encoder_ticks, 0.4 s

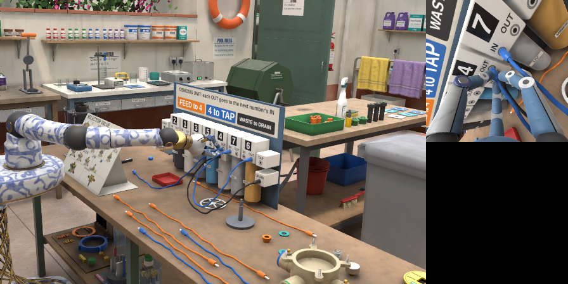R joints 79 89 87 62 133 -24 -44, 693 -459 207, 94 -2 -34, -34 0 -94, 10, tips 0 -15 147, 10 6 147, -11 6 147. Torso joints 517. Base. Camera -482 -1882 741, 61 75 -26, 78 -62 4
2946,3057,3038,2749,3562,1773,1550,10,0,-15,147,10,6,147,-11,6,147,517,0,0,2048

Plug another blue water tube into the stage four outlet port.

2931,3057,3041,2729,3562,1766,1549,11,0,7,134,-16,-9,126,16,-9,126,517,0,0,2048
